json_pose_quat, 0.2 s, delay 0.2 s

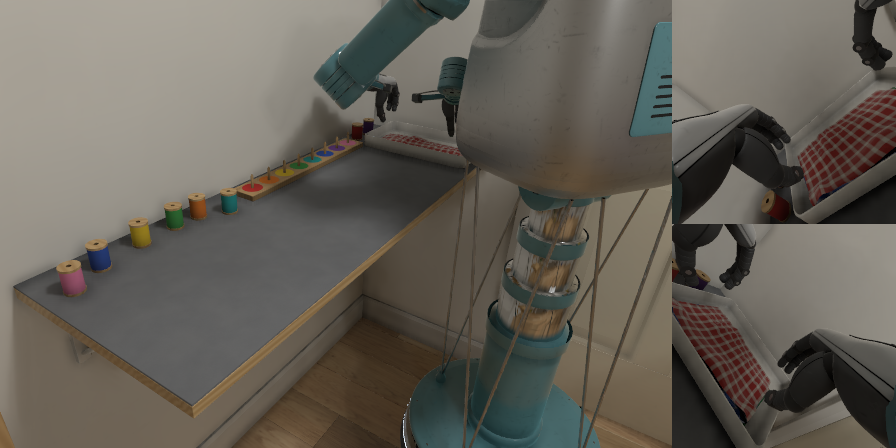R 423 -29 99, 20 -28 -94, 77 -55 33, 40, tips 15 19 124, 21 74 125, 4 74 125. L 579 80 99, 20 -28 -94, -56 75 -35, 40, tips 15 -19 124, 21 -74 125, 4 -74 125. Base. Camera -627 703 461, 82 -33 -47, -36 -93 3
{"right": {"position": [0.423, -0.029, 0.099], "rotation": [0.172, 0.881, 0.440, 0.027], "gripper": 0.040, "thumb": [0.015, 0.019, 0.124], "index": [0.021, 0.074, 0.125], "middle": [0.004, 0.074, 0.125]}, "left": {"position": [0.579, 0.080, 0.099], "rotation": [0.051, -0.311, 0.934, -0.168], "gripper": 0.040, "thumb": [0.015, -0.019, 0.124], "index": [0.021, -0.074, 0.125], "middle": [0.004, -0.074, 0.125]}, "base": [0.000, 0.000, 0.000]}

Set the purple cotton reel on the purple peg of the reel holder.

{"right": {"position": [0.423, -0.030, 0.098], "index": [0.021, 0.075, 0.125]}, "left": {"position": [0.576, 0.097, 0.099], "rotation": [0.053, -0.326, 0.929, -0.166], "thumb": [0.015, -0.019, 0.125], "index": [0.021, -0.074, 0.126], "middle": [0.004, -0.075, 0.125]}, "base": [0.000, 0.000, -0.028]}
